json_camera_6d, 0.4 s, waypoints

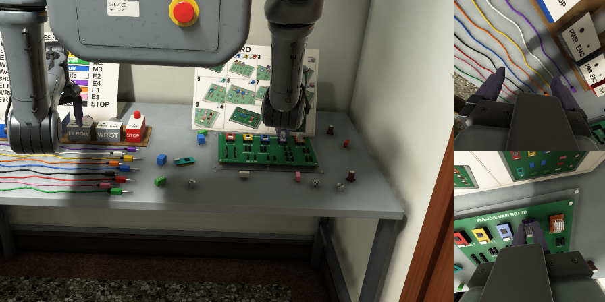R 180 -61 1510, -6 88 47, 100 4 4, 17. L -473 -72 1345, -5 88 47, 76 -27 59, 94. Base. Camera 696, 5 -88 -47
{"right": {"position": [0.180, -0.061, 1.510], "rotation": [-0.011, -0.471, 0.882, 0.998, 0.044, 0.036], "gripper": 0.017}, "left": {"position": [-0.473, -0.072, 1.345], "rotation": [-0.649, -0.387, 0.655, 0.759, -0.271, 0.592], "gripper": 0.094}, "base": [0.000, 0.000, 0.000]}

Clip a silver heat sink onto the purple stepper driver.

{"right": {"position": [0.180, -0.061, 1.510], "rotation": [-0.006, -0.469, 0.883, 0.998, 0.046, 0.031], "gripper": 0.032}, "left": {"position": [-0.473, -0.072, 1.345], "rotation": [-0.649, -0.387, 0.655, 0.759, -0.271, 0.592], "gripper": 0.094}, "base": [0.000, -0.001, 0.000]}
